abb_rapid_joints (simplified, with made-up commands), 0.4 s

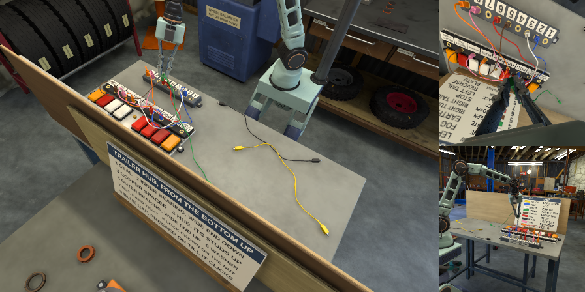R joints 45 15 -1 91 20 58 -91, 471 -347 198, 42 -2 -91, -54 80 -26, 12. Torso joints 249. Base. Camera 1034 275 836, -50 -31 -81, -56 83 3
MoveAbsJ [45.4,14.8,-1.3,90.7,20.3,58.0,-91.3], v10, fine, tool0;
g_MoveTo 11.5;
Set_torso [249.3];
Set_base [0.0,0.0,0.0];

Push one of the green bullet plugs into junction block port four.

MoveAbsJ [57.3,15.0,-3.8,99.8,36.0,59.2,-101.6], v300, fine, tool0;
g_MoveTo 0.0;
